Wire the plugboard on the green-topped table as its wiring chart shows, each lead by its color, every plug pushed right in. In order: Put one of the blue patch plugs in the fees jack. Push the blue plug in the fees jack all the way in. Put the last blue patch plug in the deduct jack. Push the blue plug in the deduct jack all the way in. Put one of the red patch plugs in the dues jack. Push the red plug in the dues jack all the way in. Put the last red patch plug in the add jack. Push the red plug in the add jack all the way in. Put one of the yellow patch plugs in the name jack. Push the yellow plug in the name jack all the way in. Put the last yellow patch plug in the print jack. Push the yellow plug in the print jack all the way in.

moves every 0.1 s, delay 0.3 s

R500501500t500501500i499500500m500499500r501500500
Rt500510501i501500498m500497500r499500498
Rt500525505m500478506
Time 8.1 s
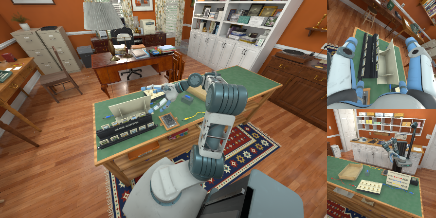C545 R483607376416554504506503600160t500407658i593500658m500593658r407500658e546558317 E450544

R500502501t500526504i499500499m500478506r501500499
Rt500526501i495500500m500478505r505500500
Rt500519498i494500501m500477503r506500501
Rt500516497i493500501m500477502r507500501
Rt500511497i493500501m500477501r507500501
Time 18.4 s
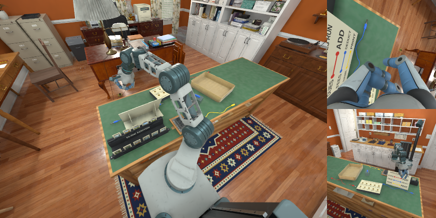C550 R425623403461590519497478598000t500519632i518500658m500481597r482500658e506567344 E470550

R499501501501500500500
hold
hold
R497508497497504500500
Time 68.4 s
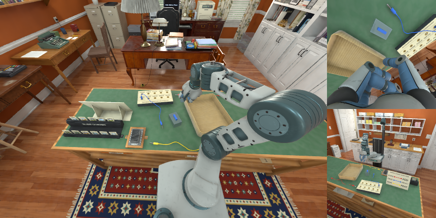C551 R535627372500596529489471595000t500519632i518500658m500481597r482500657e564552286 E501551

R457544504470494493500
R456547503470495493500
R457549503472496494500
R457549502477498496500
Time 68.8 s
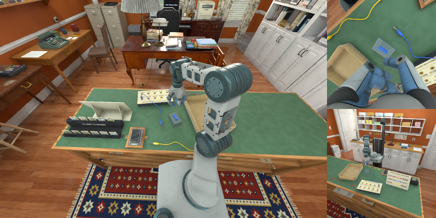C551 R517645373511598483478519596000t500519632i518500658m500481597r482500657e538556324 E501551

R459548501481500498500
R464543500487501500500
R470538500491501502500
R482530499496501502500
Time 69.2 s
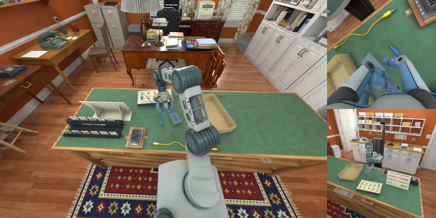C551 R501662373518587454477550584000t500519632i518500658m500481597r482500657e521571344 E501551

R492523499
R499513500
hold
hold
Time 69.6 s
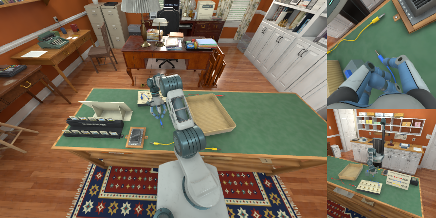C551 R491676373517581443477559577000t500519632i518500658m500481597r482500657e507588355 E501551

hold
hold
hold
R502504495496500499500
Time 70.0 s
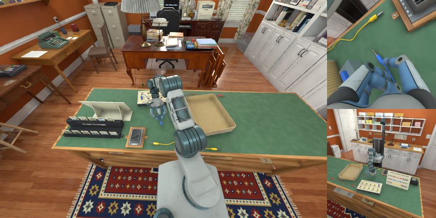C551 R490678373517581444477559578000t500519632i518500658m500481597r482500657e507589356 E501551

R505507490492499498500
R506509487490499497500
R507509487490499497500
R506511488492499498500
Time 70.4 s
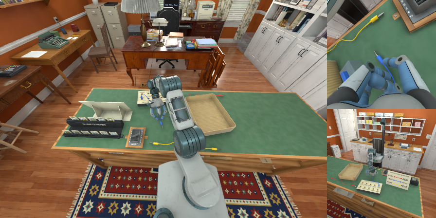C551 R491679372517579441478562576000t500519632i518500658m500481597r482500657e506590356 E501551

R504513491495499498500
R502513496497500499500
R501512499
R499508499
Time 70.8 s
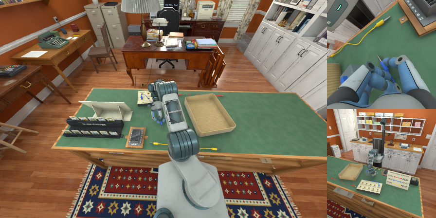C551 R494682366521570432479571567000t500519632i518500658m500481597r482500657e503598357 E501551

Rt500507493
R501502500t500513486
Rt500515483
Rt500509490
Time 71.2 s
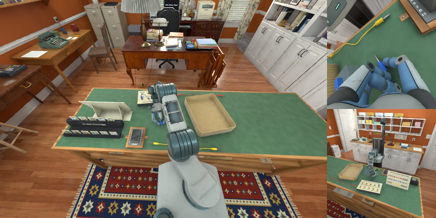C551 R494686366521569430479573566000t500519632i518500658m500481597r482500657e502602358 E501551

Rt500511487m500495501
Rt500509490i491500500m500494501r509500500
Rt500512486
Rt500514483m500494500r507500500
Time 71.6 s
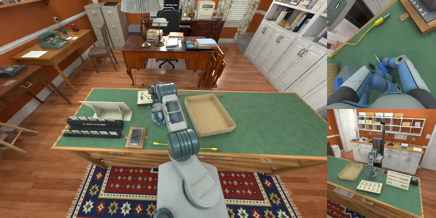C551 R494686366521569431479573566000t500522629i518500658m500482596r482500657e502602358 E501551

Rt500511487i490500498r509500498
Rt500505495i488500497m500494500r512500496
Rt500502497i487500495m500494499r514500495
Rt500502498i483500492r516500493
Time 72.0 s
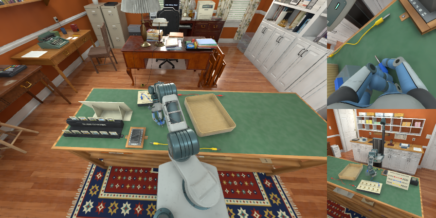C551 R494685366521569431479573566000t500525626i515500660m500484594r486500659e503602358 E501551

Rt500502497i481500490r519500489
Rt500503497m500494500r519500490
Rm500494501
Rr519500490
Ri482500490m500495501
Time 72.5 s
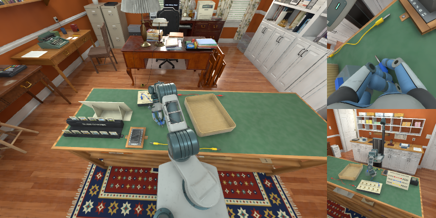C551 R494685366521569431479573566000t500522629i514500661m500482595r487500660e502602358 E501551

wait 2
R500501500
R500499500
R500495500502499500500
R501490500504499501500
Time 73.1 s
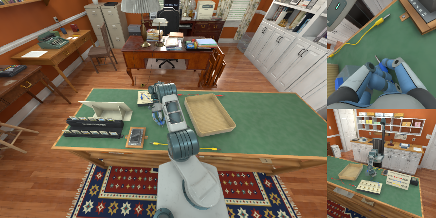C551 R494685366521569431479573566000t500521630i514500660m500482595r487500660e502602358 E501551

R502485500506500502500
R501482499509501503500
R500481498510501503500e522465488
R502483498509500503500
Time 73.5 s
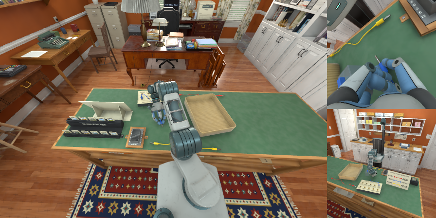C551 R494683366522571433479571567000t500521630i514500660m500482595r487500660e505598358 E501551

R502490499505500502500
R500497499
hold
hold
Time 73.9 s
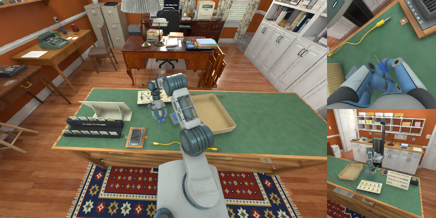C551 R494675366518580444476559577000t500521630i514500660m500482595r487500660e513584353 E501551

hold
hold
hold
R498497507504501503500
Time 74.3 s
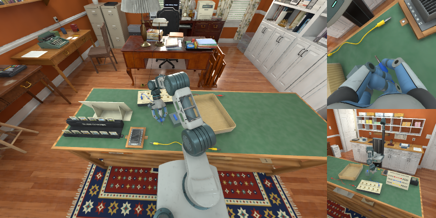C551 R494674366518581444476559577000t500521630i514500660m500482595r487500660e513583354 E501551

R495494516508503506500
R494490525513504508500
R491488532517505510500
R490486538520506513500
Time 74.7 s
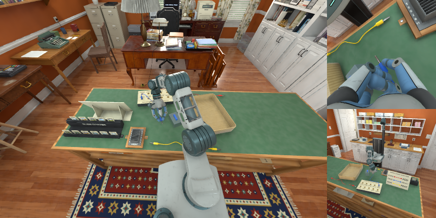C551 R493673368515583446475556579000t500521630i514500660m500482595r487500660e514583353 E501551

R491486542522506514500
R491486545524505514500
R491485546525503512500
R491485547526502510500
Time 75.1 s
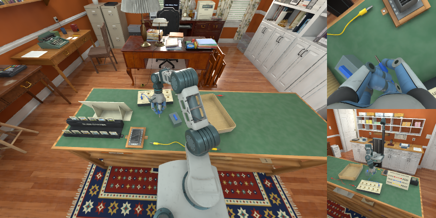C551 R489668382498595468475531592000t500521630i514500660m500482595r487500660e520576349 E501551

R492486548527501508500
R493488547528500506500
R493489546529500505500
R493493546529500503500
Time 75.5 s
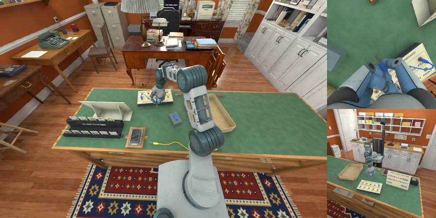C551 R485662402482598502477493597000t500521630i514500660m500482595r487500660e526570344 E501551

R493496545529500502500
R492501543529500501500
R492503541528501500500
R493508535524501500500
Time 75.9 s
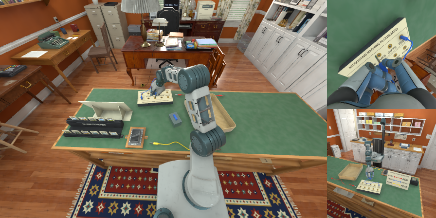C551 R482658423476588540478455587000t500521630i514500660m500482595r487500660e527567340 E501551

R493513527520500500500
R496518515512500500500
R498519505
R500513500
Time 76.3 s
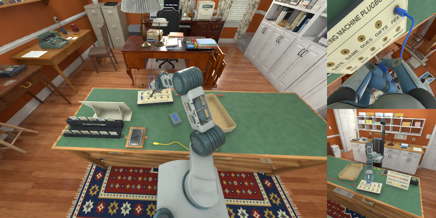C551 R479658439476569568479427566000t500521630i514500660m500482595r487500660e522571343 E501551

R500506500
hold
R500502500501500500500
hold
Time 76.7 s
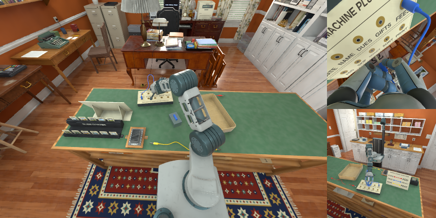C551 R478664442476564573479423560000t500521630i514500660m500482595r487500660e519576346 E501551

hold
hold
R500507499
R500512498501500500500
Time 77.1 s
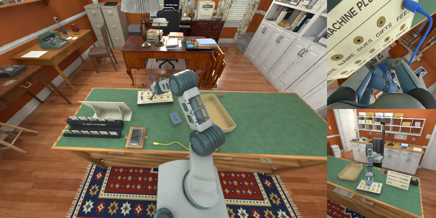C551 R478664442476563574479422559000t500521630i514500660m500482595r487500660e519577346 E501551

R499513498
R499510499
R500508500
R501508500
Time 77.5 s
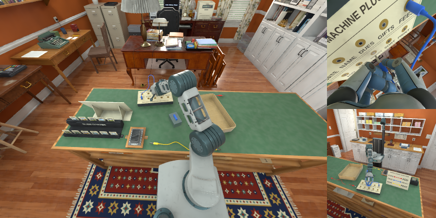C551 R478667442476562574479422559000t500521630i514500660m500482595r487500660e518578347 E501551

R500509500
R500508500
R500506500
hold
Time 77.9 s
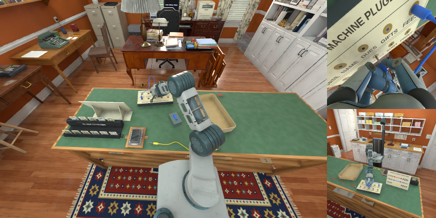C551 R478670442476562574479422559000t500521630i514500660m500482595r487500660e517580348 E501551

hold
Rt500507493i505500500m500495501r492500500
Rt500511489i509500501r491500500
Rt500514484i509500500r491500500
Rt500510490i508500500r492500500
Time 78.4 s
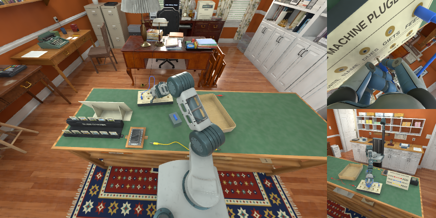C551 R478671442476562574479422559000t500521630i514500660m500482595r487500660e517581348 E501551

Rt500505495i502500499m500494501r497500499
Rt500502497i500500498m500494500r500500498
Rt500502497
Ri499500498m500494500
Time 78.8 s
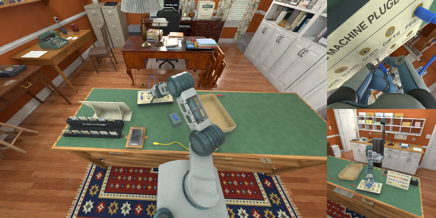C551 R478672442476562574479422559000t500524627i522500660m500483595r478500660e517581348 E501551

Ri500500499m500495501
hold
Rm500495502
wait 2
R501499498
R502496496499500500500
R502491498498500500500
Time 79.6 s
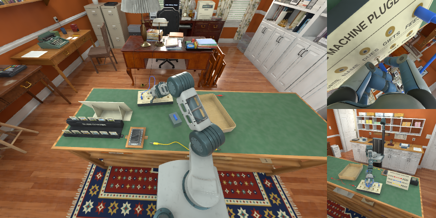C551 R478672442476562574479422559000t500521630i522500658m500481595r478500658e517581348 E501551

R501487501497500500500
R500487505496500499500
R499489506496500499500
R499494506
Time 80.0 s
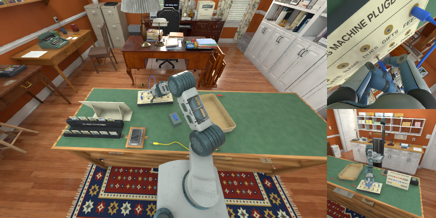C551 R479669441476564573479423560000t500521630i522500658m500481596r478500658e518579347 E501551

R499497505
R499499503
hold
hold
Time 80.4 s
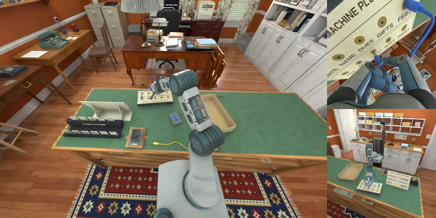C551 R478665443476567570478426563000t500521630i522500658m500481596r478500658e519577347 E501551

hold
Ri490500499r510500499
hold
Ri489500499r511500499
Ri489500497r511500497
hold
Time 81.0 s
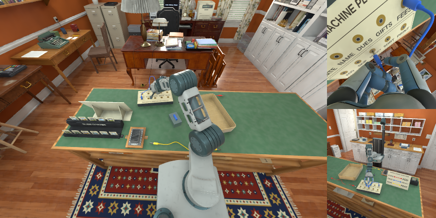C551 R478664444476567570478426563000t500521630i518500658m500481596r482500658e519577347 E501551

Ri491500496r509500496
Ri487500494r513500494
Ri484500492r517500491
Ri483500491r518500490
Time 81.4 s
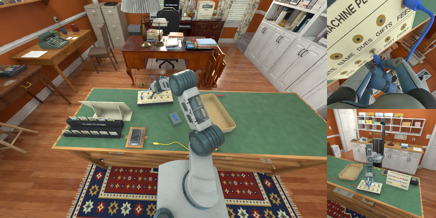C551 R478664444476567570478426563000t500521630i510500657m500481596r490500657e519577347 E501551

Ri481500489r519500489
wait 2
R499502500
R498504500
R498506500
R499507500
R500509499
R500510500
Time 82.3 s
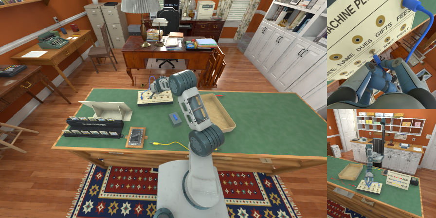C551 R478665444476567571478426563000t500521630i510500657m500481596r490500657e519578347 E501551

R500511500
R500512500
R500512499
hold
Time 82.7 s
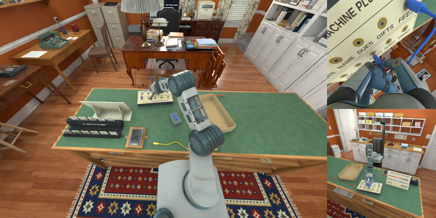C551 R477667444476566571479425563000t500521630i509500657m500481596r490500657e518579349 E501551

hold
hold
R500510500
R500514500
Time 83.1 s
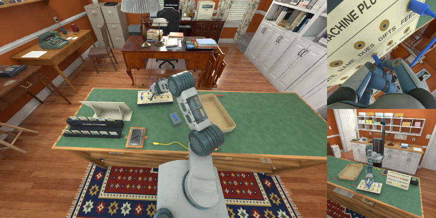C551 R477669444476566571479425563000t500521630i510500657m500481596r490500657e518580349 E501551

R500517499
R501519499i495500497r506500497
R501519499i491500495r509500494
R501517499i488500493r512500492
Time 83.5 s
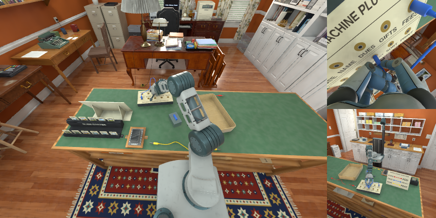C551 R477670444476566572479424562000t500521630i509500657m500481596r490500657e517581350 E501551

R501510499i485500490r516500490
R501502499i482500489r518500489
R501499499r517500490
R501497499
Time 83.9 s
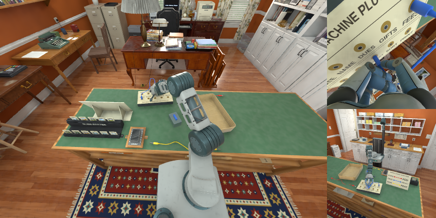C551 R477670444476565572479424562000t500521630i509500656m500481596r490500656e517581350 E501551

hold
hold
R501500499
hold
